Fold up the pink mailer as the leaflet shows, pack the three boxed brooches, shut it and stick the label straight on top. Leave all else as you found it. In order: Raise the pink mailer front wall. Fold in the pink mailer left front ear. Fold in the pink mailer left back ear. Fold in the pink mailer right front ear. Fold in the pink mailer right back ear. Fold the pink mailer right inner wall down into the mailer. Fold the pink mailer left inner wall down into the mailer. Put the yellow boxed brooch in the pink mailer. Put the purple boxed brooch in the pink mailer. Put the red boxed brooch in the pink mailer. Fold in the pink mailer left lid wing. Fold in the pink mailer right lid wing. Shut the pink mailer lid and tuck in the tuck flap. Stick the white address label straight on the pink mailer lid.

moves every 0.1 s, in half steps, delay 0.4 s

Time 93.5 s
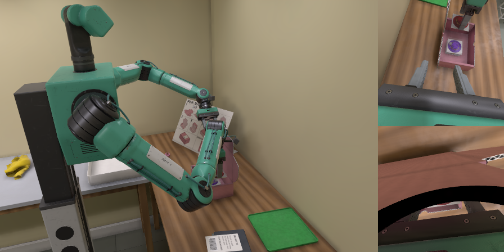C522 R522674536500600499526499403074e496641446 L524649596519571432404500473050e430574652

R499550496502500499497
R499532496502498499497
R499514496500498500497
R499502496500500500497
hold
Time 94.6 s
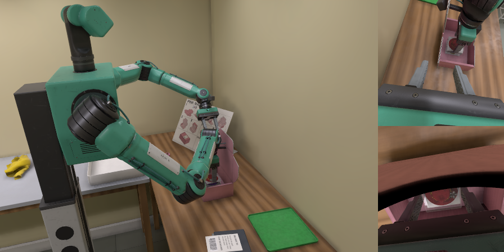C522 R518690549500600500526500403074e491643460 L524649596519571432404500473050e430574651

R497460497
R494426494502498499497
R496406480505482496500
R501404464509464495495
R510416451515450493500e540474431
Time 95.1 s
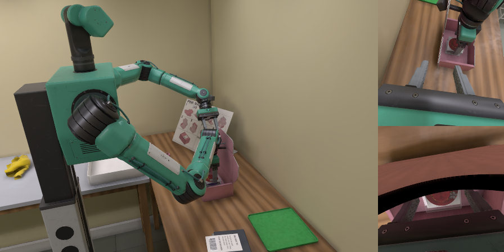C522 R518690549500600500526500403090e492643459 L524649596519571432404500473050e430574651

R515434441518440490496
R516444436520436490500
R517444438520434490495
R517444438520436490500
R517444440520436490495
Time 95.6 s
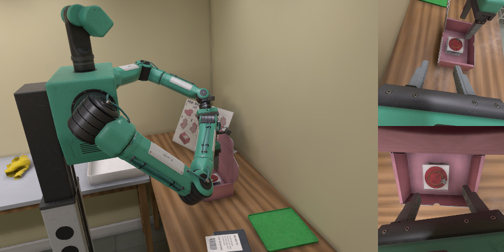C522 R519667542504600508548505412082e499638450 L524649596519570432404500473050e430574651

R520446442520436490500
R526446448520436490495
R544448467518436490500
R564450491518438490497
R576456510516446491500
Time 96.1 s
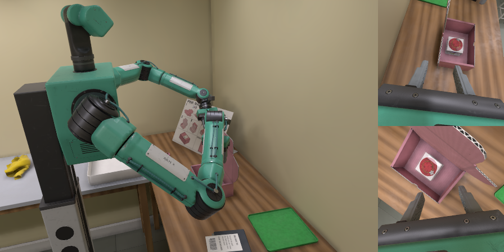C522 R523652526503596529590510458068e505631424 L524649596519571432404500473050e430574651

R572466517512458492500
R542480514509476495500
R511492503503492497500
R497498497
hold
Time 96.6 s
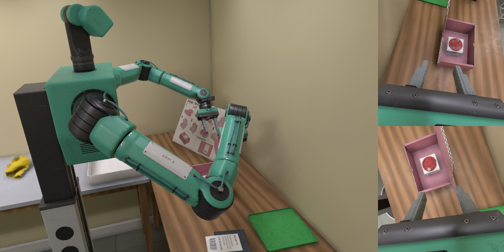C522 R540638520489589544598502519060e511619417 L524649596519571432404500473050e430574651

hold
hold
R499500498
R499500496
R499500496
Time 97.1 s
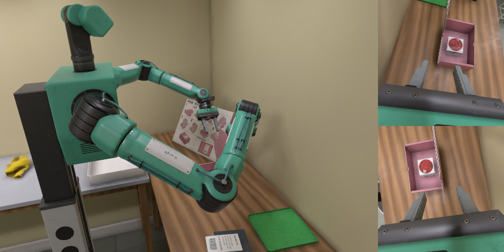C522 R543636522488588546597500526060e512619417 L524649595519571432404500473050e429574652

hold
hold
R496510520499500503500 L504516484499498503500
R493520544499500504500 L507534469499498504500
R489518558 L509540462499498504500
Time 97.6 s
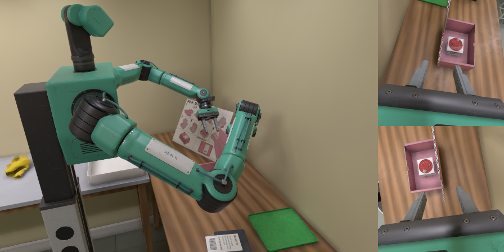C522 R544637522488588545597500526060e512619417 L524649596519571432404500473050e430574652

R486512557 L509538462
R482510551 L507534462e533516484
R484506545500500500460 L504530465500500500460
R491502526500500500460 L504516478500500500460
R496500508500500500460 L501504489502500499460
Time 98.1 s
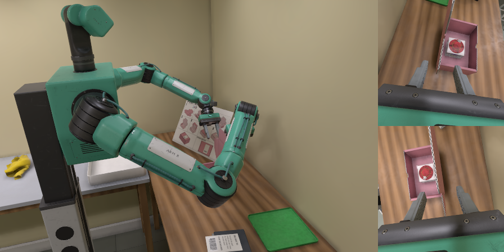C522 R542641532486588545597502526060e512620425 L526656589518570431404497472050e434577650

R497500497502500499474 L499498498502498499477
hold
R499498496 L497498499
R499498496501500496500
R497500497506500479500 L500498500498500501500
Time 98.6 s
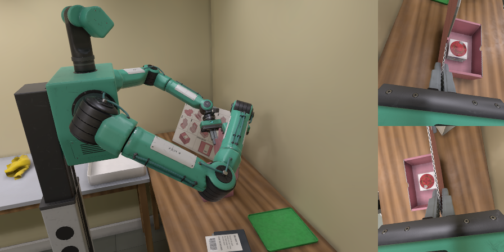C522 R540642540486588545597503526003e513621433 L528662584518571432404497471002e439580647

R494500495512500463500 L500496500499500503500
R491502492513500454500 L499496498499500503500
R491502492512500452500 L499498498499500504500
R492504494514500450500 L502498499
R494506495514500450500 L502498499497500505500
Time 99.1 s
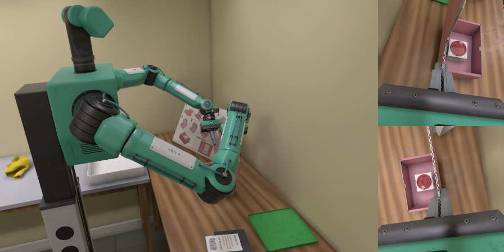C522 R539642540495588547596492526003e513622431 L528662584518571432404497471002e439580647

R494508495512500452500 L499498498498500507500
R494508494512500452500 L499498498
R494510494512500450500 L501498497499500504500
R494510495512500450500 L499498498497500505500
R495512497512500452500 L499498498498500507500
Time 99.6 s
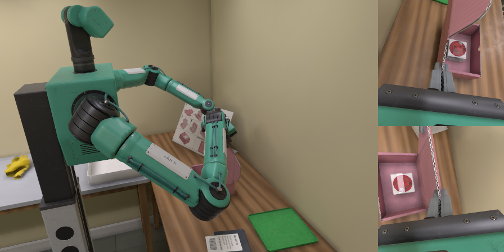C522 R537643539532575557582448522003e507628420 L529662584516571431404494471002e440581646

R497512497512500452500 L501498497
R497512497512500452500 L501498497497500505500
R497512499512500452500 L499498498497500505500
R499512498512500452500 L499498498497500505500
R499512498511500455528 L499498498497500505500
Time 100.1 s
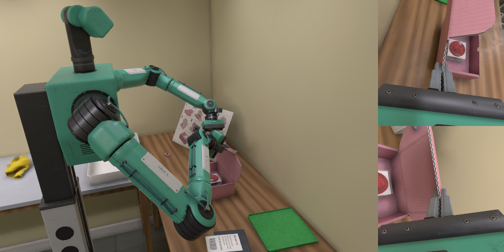C522 R536646539561546565550415513003e496638413 L529662585513571431405490471002e442581645

R497508499506500471500
hold
hold
R494502494
R475498474 L499496498
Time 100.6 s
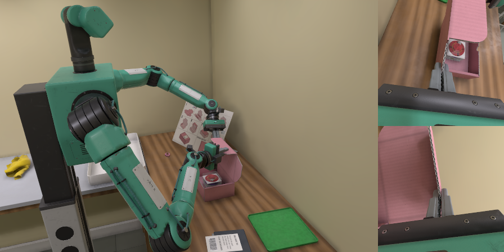C522 R536649539572509568510401502015e478651410 L530662585511571430405486472002e444581644

R456494451499500504500 L497496497497498499500
R463488428499498523500 L490496495501498489500
R482484414497494545504e545422407 L484496495502498480500e473496515
R499480408495492558500 L488496495502500485500
R508480410493492565503
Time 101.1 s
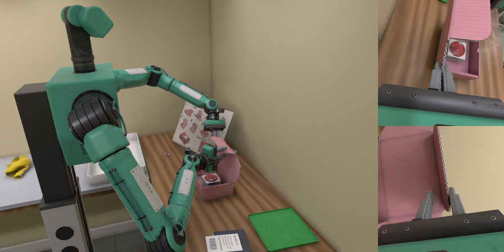C522 R533649535573508568509400503031e475653408 L530662585510571430405486472002e444581644

R512486425493492567500
R516492443495492564503
R523500466495492564500
R531506486493492565503 L496496499
R539514505493492565500
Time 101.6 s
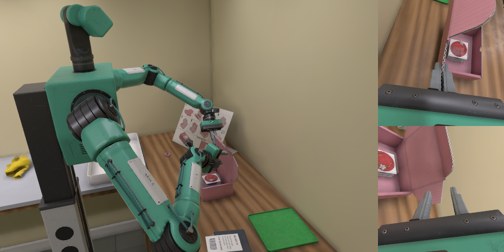C522 R531645512553546571558419509037e488625381 L528662584518571432404496471002e439580647

R543518516495492564500
R540522521495492566500
R537524524495492564503
R521530533496492549500
R503540543499496530500
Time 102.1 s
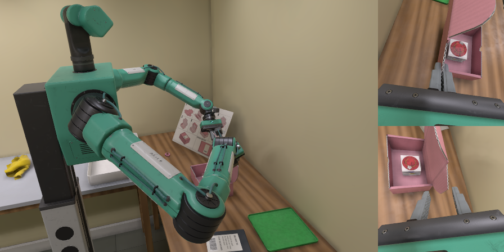C522 R538648509517569571590461517043e500607380 L528662584518571432404496471002e439580647

R491544545500498513500
R486542542499500503460
R489528526499502498460
R495510510500500500462
R497500499500500500500
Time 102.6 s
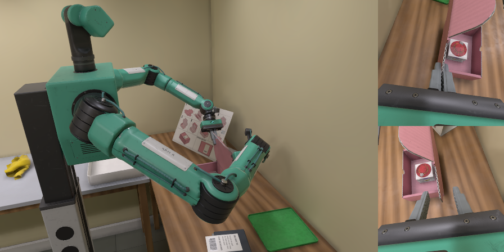C522 R545657518481570568597503524046e510610398 L528662584518571432404496471002e439580647

hold
R497498499 Le496520499
Le487542500
L497498497e483554499
Le482556497
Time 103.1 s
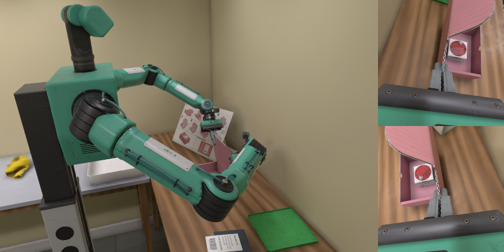C522 R544662523480571568597504524003e510614404 L528662584518571432404497472002e439580647

L499496496e484556495
Le485554492
Le486560488
Le485560486
L499498496e486558483
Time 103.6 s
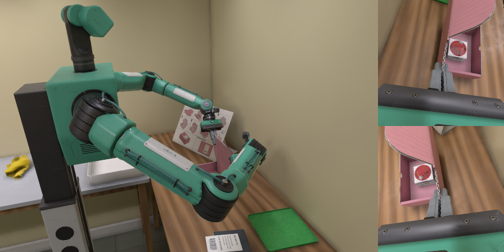C522 R544662523480571568597504524003e510614404 L528662584517571432404496471002e435589647

L499496496497500499500e490558480
L501496496e489560478
Le492560475
Le493560471
L499496496e494562466
